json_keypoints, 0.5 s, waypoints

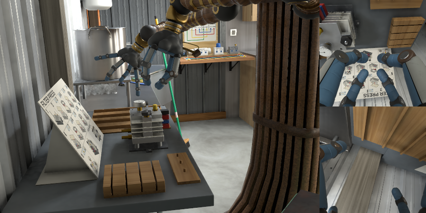R 581 -505 198, 57 -29 -77, 67 71 22, 150, tips 0 -85 179, 146 0 157, 0 85 179, -146 0 157. L 646 78 273, 40 -5 -91, -36 91 -21, 36, tips 0 28 179, 27 0 179, 0 -28 179, -27 0 178. Base. Camera 1141 1104 484, -43 -86 -25, -89 46 -4
{"right": {"points": [512.5, -470.2, 290.4, 523.7, -565.4, 179.0, 637.4, -445.4, 217.1], "thumb": [0.0, -84.8, 178.8], "index": [145.7, 0.0, 157.4], "middle": [0.1, 84.5, 178.9], "ring": [-146.1, -0.1, 157.2]}, "left": {"points": [597.5, 83.9, 382.6, 635.4, 103.3, 266.9, 655.7, 52.2, 278.7], "thumb": [0.0, 27.6, 178.8], "index": [27.5, 0.1, 178.5], "middle": [-0.4, -28.3, 178.8], "ring": [-27.1, -0.1, 178.3]}, "base": [0.0, 0.0, 0.000]}

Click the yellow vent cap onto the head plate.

{"right": {"points": [512.3, -469.8, 290.6, 523.5, -565.0, 179.2, 637.2, -445.2, 217.3], "thumb": [0.0, -84.6, 178.9], "index": [145.3, 0.0, 157.9], "middle": [0.1, 84.2, 178.9], "ring": [-146.7, -0.1, 157.1]}, "left": {"points": [623.3, 195.8, 383.2, 689.6, 215.9, 281.2, 707.0, 165.2, 298.0], "thumb": [0.0, 27.7, 178.8], "index": [27.5, 0.3, 178.1], "middle": [-0.4, -28.2, 178.8], "ring": [-27.4, -0.1, 178.5]}, "base": [0.1, 0.0, 0.000]}
